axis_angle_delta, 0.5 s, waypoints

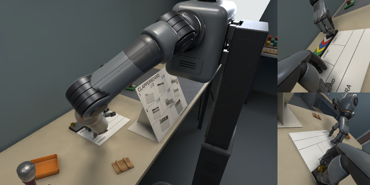R 533 -29 35, -1 0 -100, -34 94 1, 20, tips 17 28 124, 25 65 124, 6 64 125, -13 40 66. L 458 170 20, 0 0 -100, -85 53 0, 37, tips 17 -20 124, 26 -74 125, 6 -74 125, -13 -40 66. Base. Camera -115 779 711, 41 -77 -49, -87 -49 4

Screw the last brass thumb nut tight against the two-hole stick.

right position: 0.1 0.1 -0.3; rotation: 0.00 0.00 -1.00 24.7; gripper: 0.5; thumb: 0.1 0.5 -0.1; index: 0.0 -0.4 0.0; middle: 0.0 -0.4 -0.1; ring: 0.0 0.0 -0.1
left position: -0.2 0.2 -0.8; rotation: 0.73 0.67 0.18 0.6; gripper: 4.2; thumb: -0.1 0.4 0.0; index: 0.0 -0.4 0.0; middle: 0.0 0.1 0.0; ring: 0.0 0.0 0.0
base: 0.0 0.0 0.0
